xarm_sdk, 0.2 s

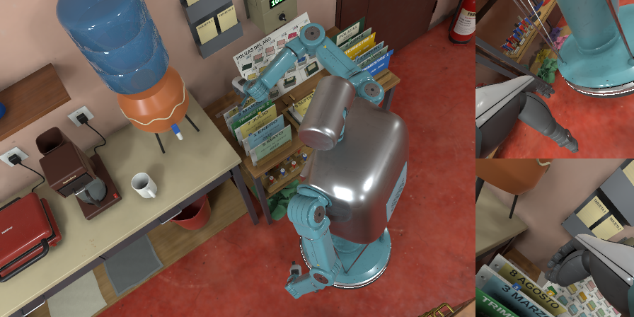R 599 -161 986, 23 -12 -97, 87 -42 26, 6, tips 15 36 124, 21 56 125, 4 57 125. L 104 322 407, -8 12 -99, -57 81 14, 96, tips 15 12 123, 21 -106 124, 4 -106 125. Base. Camera -131 630 2327, 37 -33 -87, -85 -51 -17
right.set_servo_cartesian([599.5, -160.9, 986.2, 165.2, 0.2, 64.0])
right.set_gripper_position(52)
right.move_thumb(15.1, 35.8, 124.2)
right.move_index(20.9, 56.5, 125.4)
right.move_middle(4.2, 57.0, 125.3)
left.set_servo_cartesian([104.2, 322.1, 406.5, 171.9, 0.2, -145.2])
left.set_gripper_position(850)
left.move_thumb(15.2, 12.0, 123.1)
left.move_index(21.2, -105.6, 124.2)
left.move_middle(4.1, -106.2, 125.3)
base.move(0.0, 0.0, 0.0)

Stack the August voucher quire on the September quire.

right.set_servo_cartesian([596.4, -159.4, 965.9, 162.9, 0.1, 63.9])
right.set_gripper_position(58)
right.move_thumb(14.8, 35.5, 124.6)
right.move_index(21.3, 58.0, 125.2)
right.move_middle(4.2, 57.1, 124.9)
left.set_servo_cartesian([104.4, 322.4, 406.5, 171.9, 0.2, -145.2])
left.move_thumb(15.1, 11.9, 123.1)
base.move(0.1, -0.1, 0.0)
